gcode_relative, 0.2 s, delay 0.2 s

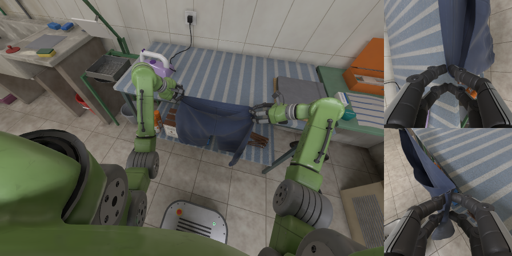R 592 -138 924, 33 66 -67, 88 -48 -4, 0, tips 17 -4 148, 18 12 147, -18 7 148, -18 -9 148. L 602 233 936, 57 -24 -79, -79 10 -60, 0, tips 19 7 147, 18 -7 148, -18 -4 147, -18 5 147. Base. Camera 101 19 1446, 53 15 -83, 27 -96 0

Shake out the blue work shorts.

T1 G91 G1 X14.2 Y-0.2 Z-11.1 A0.6 B2.5 C-3.7 S0.0
T2 G91 G1 X15.3 Y1.0 Z-12.0 A0.1 B0.8 C1.3 S0.0
